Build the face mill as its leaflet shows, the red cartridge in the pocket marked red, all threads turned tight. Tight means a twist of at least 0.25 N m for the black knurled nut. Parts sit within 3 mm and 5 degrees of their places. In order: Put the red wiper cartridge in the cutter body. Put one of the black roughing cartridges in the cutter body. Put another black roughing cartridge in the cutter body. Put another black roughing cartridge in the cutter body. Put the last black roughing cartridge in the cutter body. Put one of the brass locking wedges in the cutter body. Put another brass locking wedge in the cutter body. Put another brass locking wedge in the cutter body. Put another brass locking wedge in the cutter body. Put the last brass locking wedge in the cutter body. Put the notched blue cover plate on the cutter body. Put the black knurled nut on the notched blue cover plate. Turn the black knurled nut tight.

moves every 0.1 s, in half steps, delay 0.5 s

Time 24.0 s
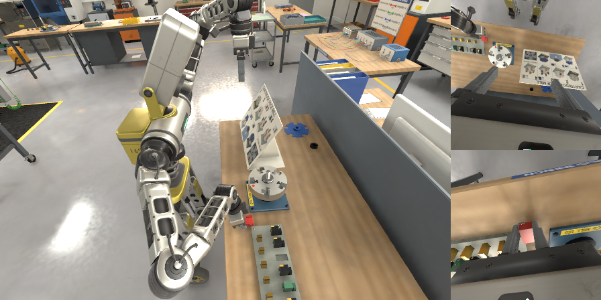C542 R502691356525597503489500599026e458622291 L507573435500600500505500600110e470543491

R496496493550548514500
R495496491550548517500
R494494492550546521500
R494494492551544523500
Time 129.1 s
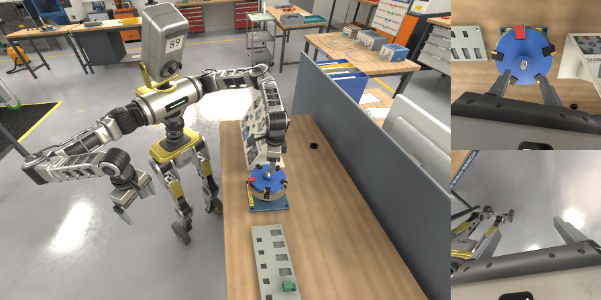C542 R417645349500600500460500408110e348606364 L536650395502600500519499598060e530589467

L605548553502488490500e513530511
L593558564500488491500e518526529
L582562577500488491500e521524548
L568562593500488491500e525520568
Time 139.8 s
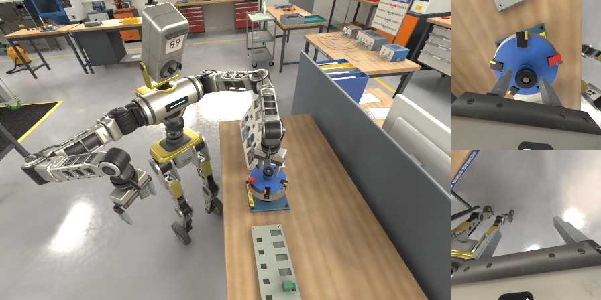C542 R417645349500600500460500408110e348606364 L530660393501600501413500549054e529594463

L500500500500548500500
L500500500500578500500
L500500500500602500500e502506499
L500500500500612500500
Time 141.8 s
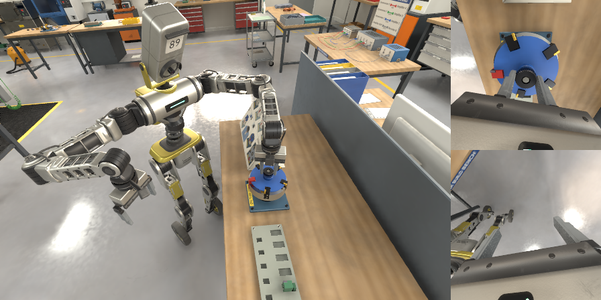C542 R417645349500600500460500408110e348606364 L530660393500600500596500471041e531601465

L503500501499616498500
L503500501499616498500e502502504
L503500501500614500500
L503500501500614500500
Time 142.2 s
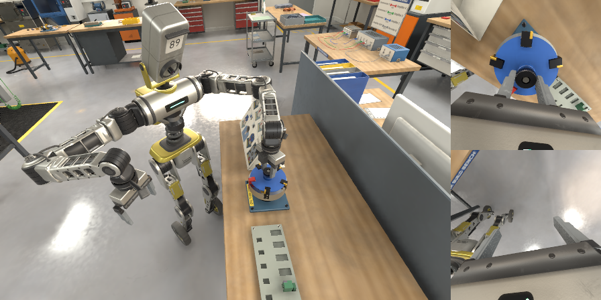C542 R417645349500600500460500408110e348606364 L530660393500600500542500409041e531602465

L503500501500610500500e500502500
L503500501499592498500
L502500499499566498500
L502500499500536500500
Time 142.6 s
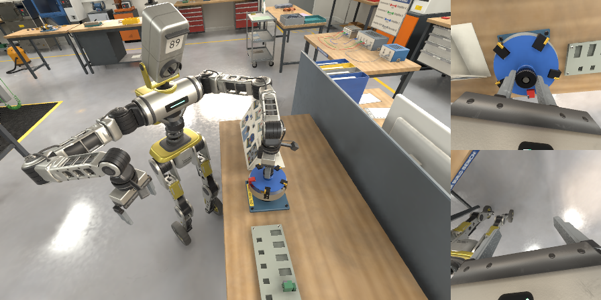C542 R417645349500600500460500408110e348606364 L530660393500600500461500408041e531603465

hold
hold
hold
L502500499500500500510
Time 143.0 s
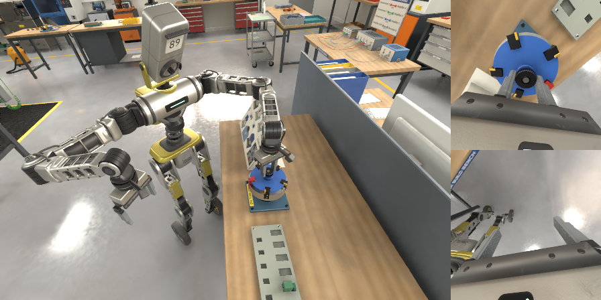C542 R417646349500600500460500408110e348606364 L530660393500600500410500457041e531603465

hold
hold
hold
L498500501500486500500
L500500500500466500500
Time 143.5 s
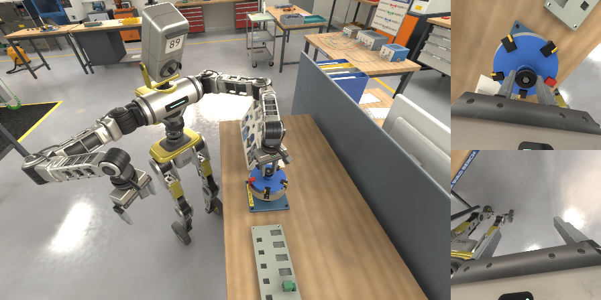C542 R417645349500600500460500408110e348606364 L530660393500600500406500467041e531604465

L500500500500438500500e500494504
L500500500500412500500
L500500500500396500500
L500500500500390500500e499494498
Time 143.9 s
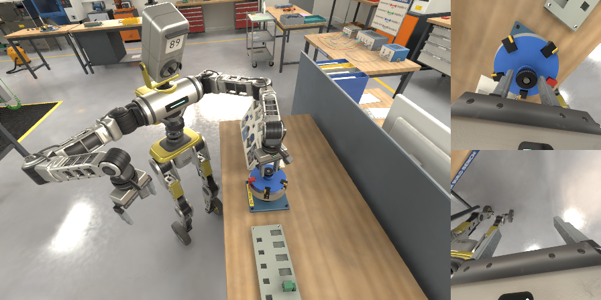C542 R417645349500600500460500408110e348606364 L530660393500600500406500467051e531604465

L500500500500388500500
L500498500500388500500
L500500500500390500500e499494498
L500500500500390500500
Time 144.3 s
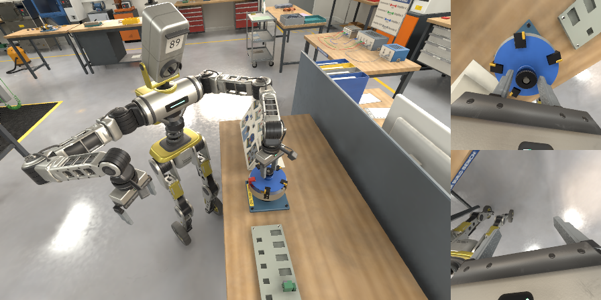C542 R417645349500600500460500408110e348606364 L530660393500600500428500431051e531603465

L500500500500388500500
L500500500500388500500e499496498
L500500500500390500500
L500500500500390500500
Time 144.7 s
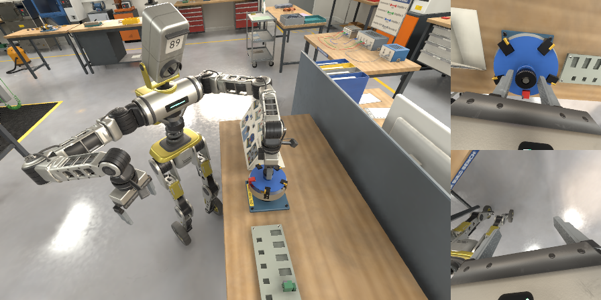C542 R417645349500600500460500408110e348606364 L530660393500600500490500400051e531602465

L500500500500390500500e498492496
L500500500500388500500
L500498500500388500500
L498500501500390500500e499496498
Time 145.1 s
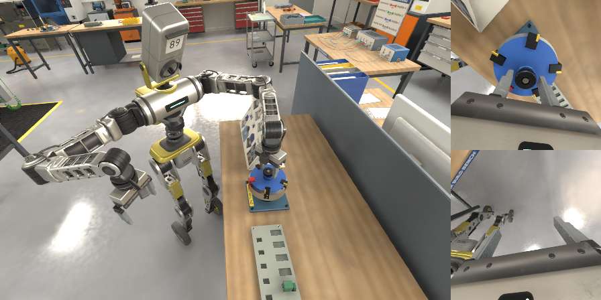C542 R417645349500600500460500408110e348606364 L530660393500600500573500432051e531601465

L500502500500390500500
L500500500498390501500e499488498
L500500500498388501500
L500498500500388500500
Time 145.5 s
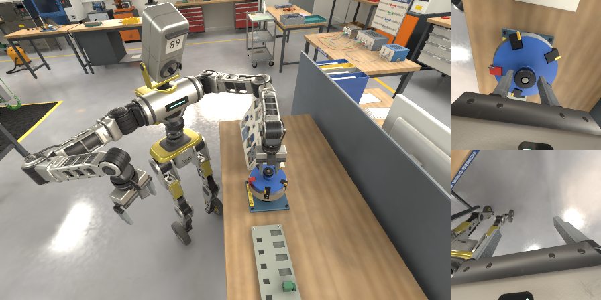C542 R417645349500600500460500408110e348606364 L531660393501600500600499506051e531600465

L500502500500388500500
L500500500500390500500e497490499
L500500500500390500500
L499498498500390500500
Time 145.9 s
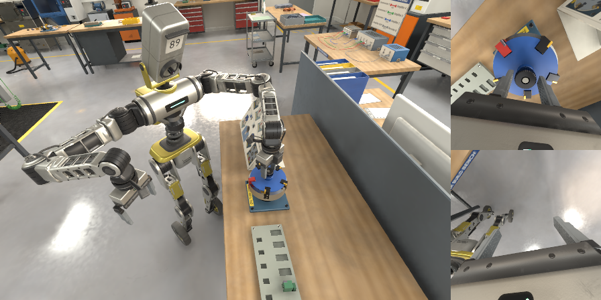C542 R417645349500600500460500408110e348606364 L530660393500600500565500576051e531599465

L499500498498400501500e498490501
L500500500498422501500
L501500502500452500460
L501500502500478500460
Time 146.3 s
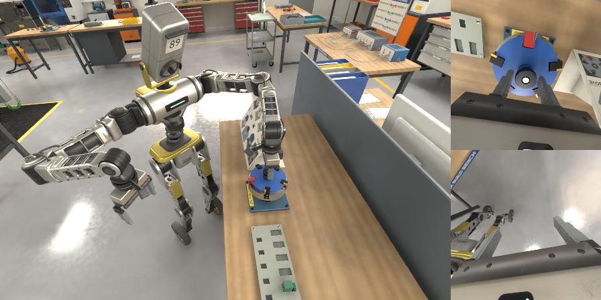C542 R417646349500600500460500408110e348606364 L530660393500600500489500599051e530597465

L500500500500494500460
L500500500500500500490
L500500500500514500490
L500500500500536500490
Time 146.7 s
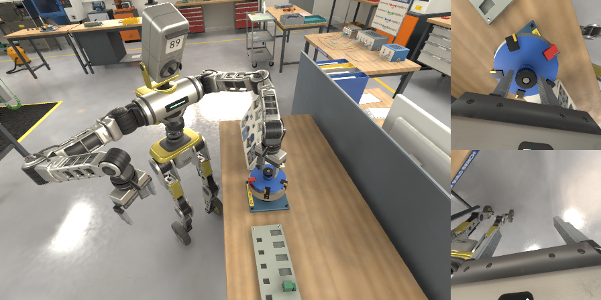C542 R417645349500600500460500408110e348606364 L530660393500600500427500568051e530596464

L500500500500566500500
L500500500500594500500e501502502
L500500500500610500500
L500500500500616500500
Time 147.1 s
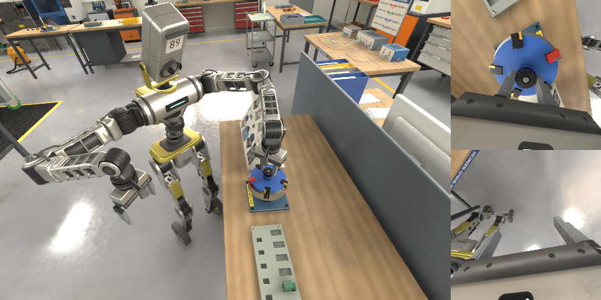C542 R417645349500600500460500408110e348606364 L530660393500600500421500561040e530595465

L500500500500616500500
L500500500500616500500e500504500
L500500500500616500500
L500500500500618500500
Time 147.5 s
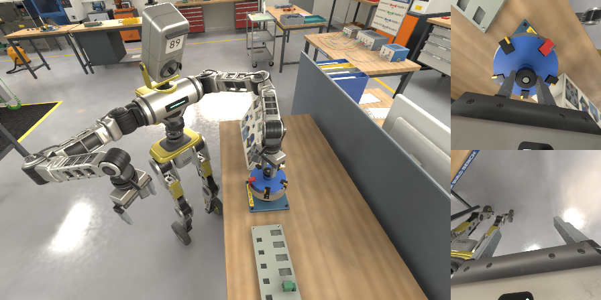C542 R417645349500600500460500408110e348606364 L530660393500600500455500589040e530596465

L501500502500618500500e502506499
L501500502500616500500
L501500502500616500500
L501500502500616500500e501504502
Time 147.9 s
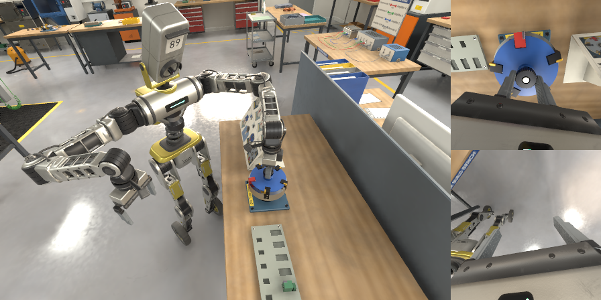C542 R417646349500600500460500408110e348606364 L530660393500600500537500593040e531598465

L501500502500618500500
L501500502500618500500
L501500502500616500500e501502502
L501500502500616500500
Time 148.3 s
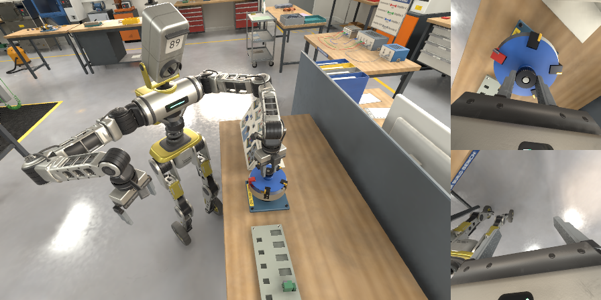C542 R417645349500600500460500408110e348606364 L530660393500600500594500533040e531600465

L503500501499616498500
L503500501500616500500
L503500501500618500500e500502500
L503500501499618498500
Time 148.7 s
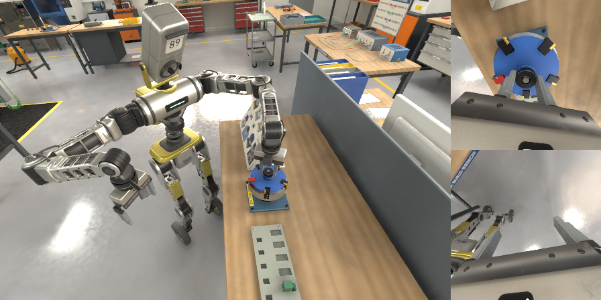C542 R417646349500600500460500408110e348606364 L530660393500600500592500460040e531601465

L503500501499616498500
L503500501500616500500e500500500
L503500501500604500500
L503500501500582500500
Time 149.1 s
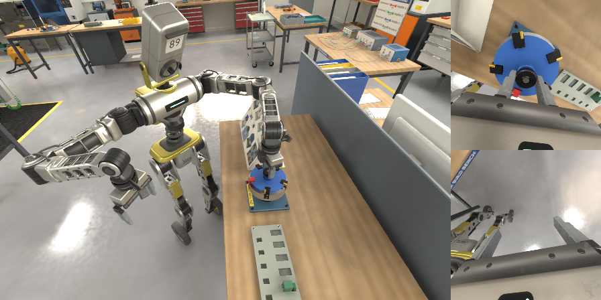C542 R417645349500600500460500408110e348606364 L530660393500600500520500402040e531603465

L502500499500552500500
L502500499500524500500
hold
hold
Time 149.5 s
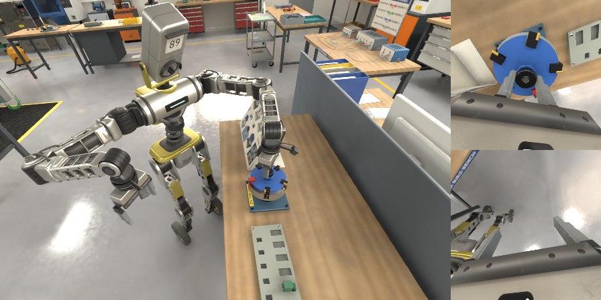C542 R417646349500600500460500408110e348606364 L530660393500600500439500420040e531603465

L502500499498498501511
hold
hold
L500500500500500500500
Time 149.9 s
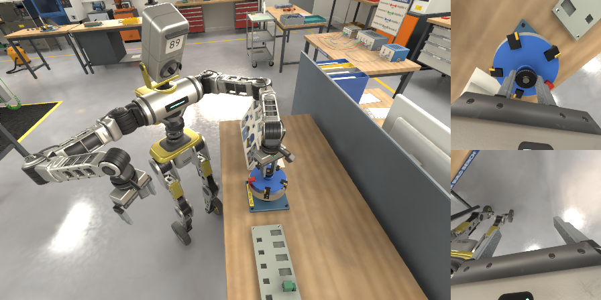C542 R417645349500600500460500408110e349606364 L530660393500600500412500452040e531604465

L500500500500496500500
L500500500500476500500
L500500500500450500500e499492498
L500500500500420500500
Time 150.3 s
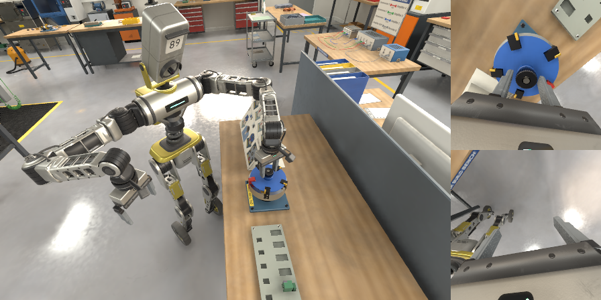C542 R417645349500600500460500408110e349606364 L530660393500600500412500452051e532604465

L497498499500398500500
L498500501500386500500
L500500500500384500500e498490496
L502500499500384500500
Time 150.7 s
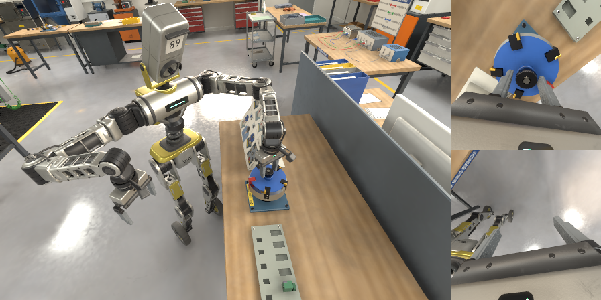C542 R417645349500600500460500408110e349606364 L530660393500600500416500446051e532604465

L500498500500384500500
L498500501501382502500
L500502500501382502500e498496496
L500502500500384500500
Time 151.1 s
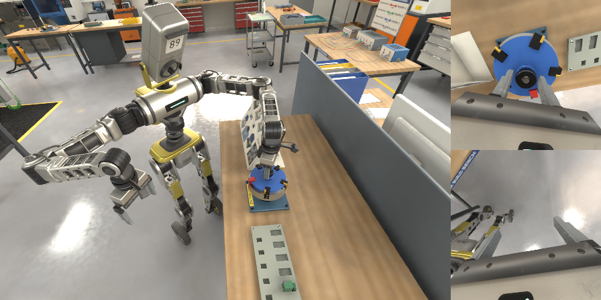C542 R417645349500600500460500408110e348606364 L530660393500600500469500405051e531603465

L500500500500384500500
L500498500500384500500e499492503
L500500500500384500500
L500500500500384500500
